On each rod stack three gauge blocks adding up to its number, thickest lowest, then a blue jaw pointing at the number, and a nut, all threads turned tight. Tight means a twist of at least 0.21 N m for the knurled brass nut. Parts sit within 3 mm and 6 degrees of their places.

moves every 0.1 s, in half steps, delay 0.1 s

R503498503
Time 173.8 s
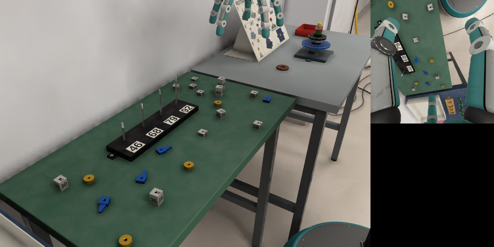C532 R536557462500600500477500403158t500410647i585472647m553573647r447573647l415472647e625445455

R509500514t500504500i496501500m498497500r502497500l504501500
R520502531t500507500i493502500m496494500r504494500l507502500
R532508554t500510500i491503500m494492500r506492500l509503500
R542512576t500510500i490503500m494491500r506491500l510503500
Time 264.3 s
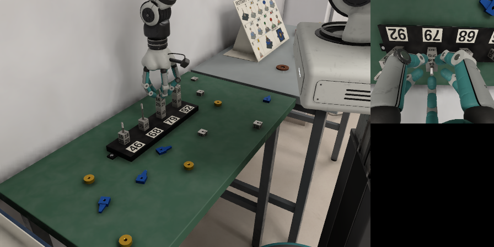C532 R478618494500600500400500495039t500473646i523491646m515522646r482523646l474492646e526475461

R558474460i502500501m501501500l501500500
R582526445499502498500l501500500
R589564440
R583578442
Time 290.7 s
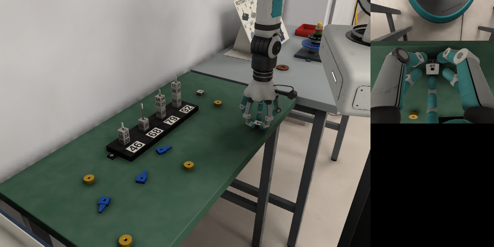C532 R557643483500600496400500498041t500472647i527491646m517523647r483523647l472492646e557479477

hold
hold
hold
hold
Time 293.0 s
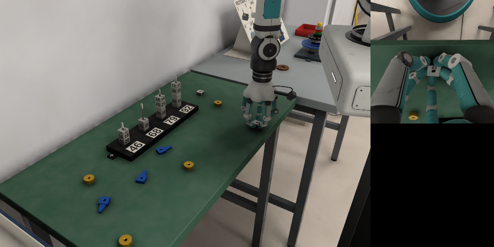C532 R557644484500600496400500497023t500480645i517494646m512517646r488515646l485494646e557480477

R502496487t500510495m490486491r512486490
R500494489i483507490m489485491r512485490l514507491
R500494489t500512494i481507488m488483488r513484488l516508489
R498496490i480508487m487482487r514483487l517508488
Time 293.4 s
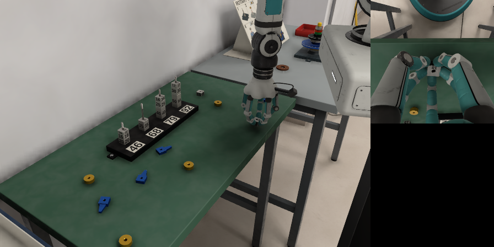C532 R556641484499600497400499497023t500481645i517494646m512517646r489515646l485494646e558477475

R495498491500500500500m487482488l517509489
R490498491500500500500e524498513
R488498496e525498506
R488490491
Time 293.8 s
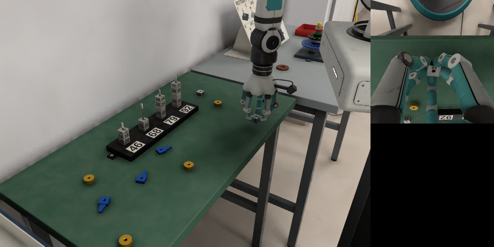C532 R555639484499600497400499498023t500481645i516494646m512516646r489515646l486494645e557475475

R485478493
R483482493
R480484497500500500500
R478486499
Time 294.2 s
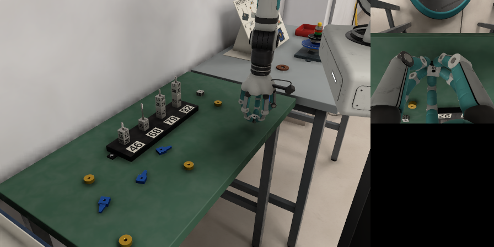C532 R554638483498600497400498497023t500481645i516494646m512516646r489515646l486494646e557474473

R481490500
R482490502m487482487r515482486l516509489
R484490502
R483490500
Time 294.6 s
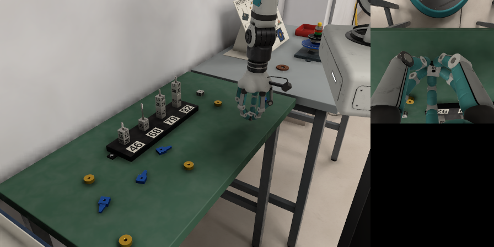C532 R550635483498600497400498497023t500481645i516494646m512516646r489515646l486494646e557472470

R483490500
R483492500
R483492500l515510489
R483492500
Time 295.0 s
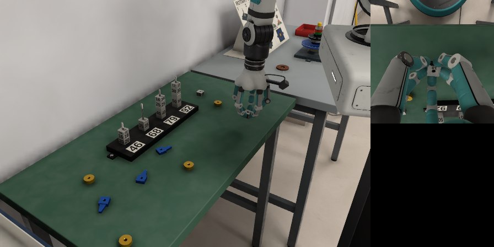C532 R548633483498600497400498497023t500481645i516494646m512516646r489515646l485494646e556471468

R470486500501500497500
R433472497
R400460494502500495500
R382456491l515510490
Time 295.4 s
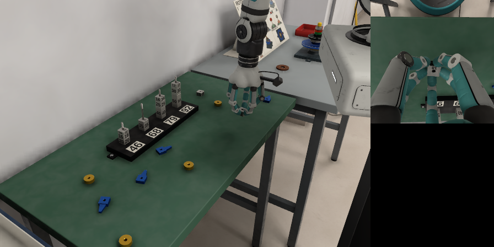C532 R541630482498600498400498497023t500481645i516494646m512516646r489515646l485495646e554468463

R378458493503502497500
R378462493
R378464491
R375468490
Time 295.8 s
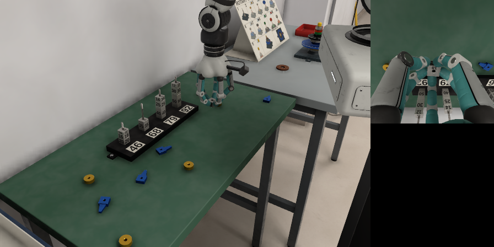C532 R516620481501600500400501498023t500481645i516494646m512516646r489515646l485495646e547466452

R373472490
R374476492
R374478492
R378484491501500502500t499512494i480509488m486482487l514510491
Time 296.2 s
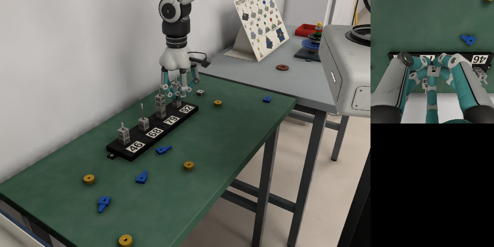C532 R489613479501600500400501498023t500481645i516494646m512516646r489515646l485495646e540470447

R387494492
R417506494
R449514495
R478512497
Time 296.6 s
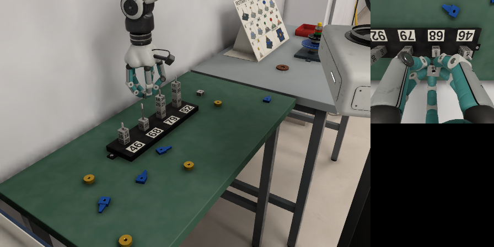C532 R467611477501600500400501498023t500481645i516494646m512517646r488515646l485495646e531479445

hold
hold
hold
hold
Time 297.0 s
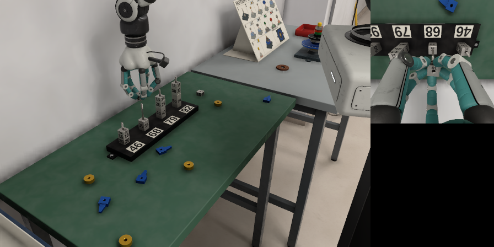C532 R464612477500600500400500498023t500481645i516494646m512517646r488515646l485495646e529481445

hold
R497506497
R498508494
Rt499511494i481509487m487481486r516482485
hold
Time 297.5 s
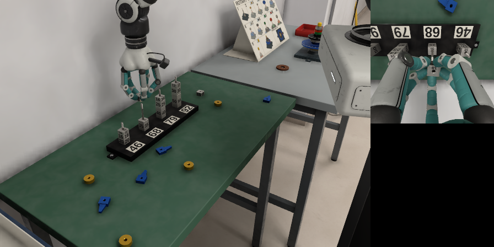C532 R464613476500600500400500498023t500481645i516494646m512517646r488515646l485495646e529481445

hold
R496510501500488500500
R499518503500478500500
R499522503500480500500
R498520501500488500500
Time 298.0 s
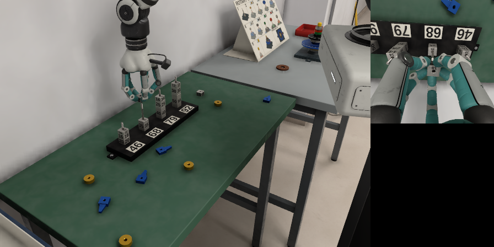C532 R465614477500600500400500490023t500481645i516494646m512516646r489515646l485495646e529482445

R497516499
R495512498
R497510499
R497506499t499511494l513510491
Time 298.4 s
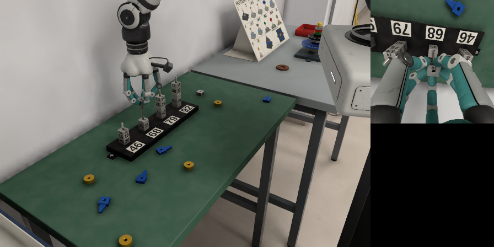C532 R465617477500600500401500485023t500481645i516494646m512516646r489515646l485495646e528484446

Rt499511494
Rt499511494m486481486
R496506499t499511494r517482485
R496522499t499511494
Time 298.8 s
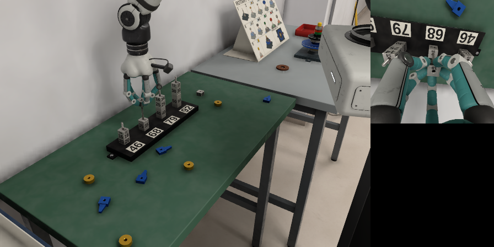C532 R465618477500600500401500485023t500481645i516494646m512516646r489515646l485495646e528484446

R497542499t499511494
R497556499t499511494
R496558499t499511494l513509491
R497544499t498511494
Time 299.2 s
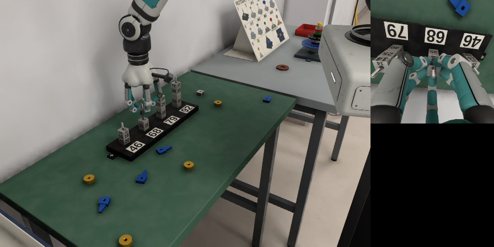C532 R465626477500600500401500485023t500481645i516494646m512516646r489515646l485495646e525489447

R497526499t498511494
R497512499t498511494
Rt498511494
Rt498511494
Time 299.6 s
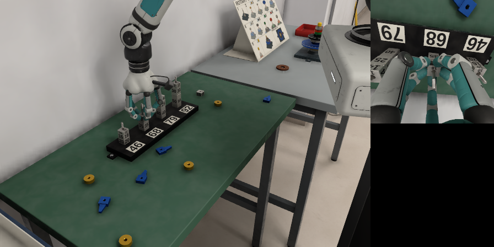C532 R465630477500600500401500485023t500481645i516494646m512516646r489515646l485495646e524492448

Rt498511494r516481484
Rt499508496i486508491m489486490r513485489l510507494
Rt500503499i495503498m496495497r505495497l504502498
Rt500499500i501500500m501500500r500501500l499500500
hold
Rt500499500m500501500r500501500
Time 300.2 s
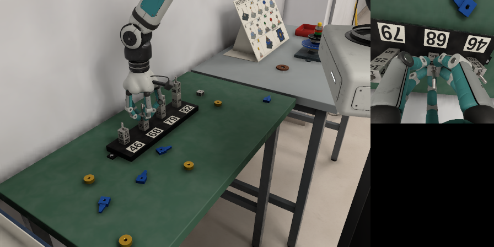C532 R465630477500600500401500485025t500480646i517493647m512517646r488516647l484494646e524493448

R495506498502502499500i500500499l499500500
R495502498t500497500i503499500m501502500r499502500l497499500
R497484499t500492500i509498500m504505500r495506500l490497500
R497462499t500491500i511498500m504506500r495507499l489497500
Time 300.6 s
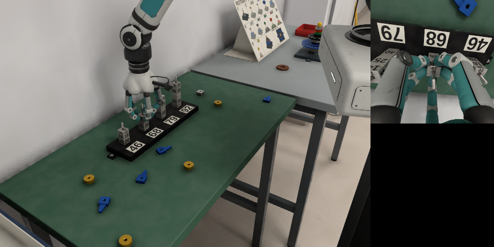C532 R465631477500600501401500486028t500478646i518493646m513519647r487517647l483494646e523493447

R498436501t500494501i508499500m503504500r496505500l492498500
R503422508t500499501i503499501r499502500
R523428534
R546446562499502498500t500501500
